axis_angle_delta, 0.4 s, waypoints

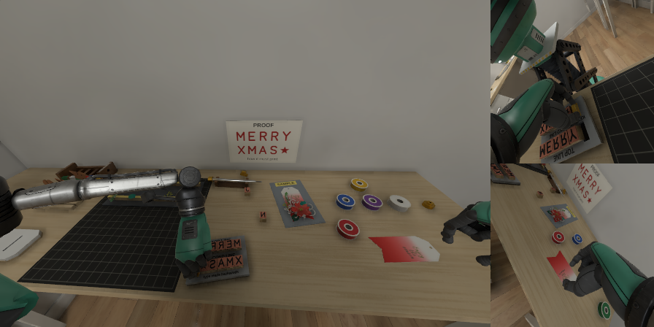R 423 -328 138, 1 0 -100, 70 71 0, 18, tips 15 24 124, 16 70 126, 6 44 74, -10 40 66, -22 39 60. L 279 217 31, -5 -6 -100, 91 40 -7, 6, tips 15 -33 124, 16 -64 125, 7 -45 63, -11 -43 56, -22 -41 51. Base. Head 17 29. Camera 139 27 471, 78 26 -57, 29 -95 -3

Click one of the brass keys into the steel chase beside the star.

right position: 0.0 0.0 0.0; gripper: 1.8; thumb: 0.0 0.0 0.0; index: 0.0 -0.1 0.0; middle: 0.0 0.0 0.0; ring: 0.0 0.0 0.0; little: 0.0 0.0 0.0
left position: 0.0 0.0 0.1; rotation: -0.61 0.69 -0.39 0.1; gripper: 1.1; thumb: 0.0 0.4 0.0; index: 0.0 -0.3 0.0; middle: 0.0 0.0 0.1; ring: 0.0 0.0 0.0; little: 0.1 0.0 0.0
base: 0.0 0.0 0.0
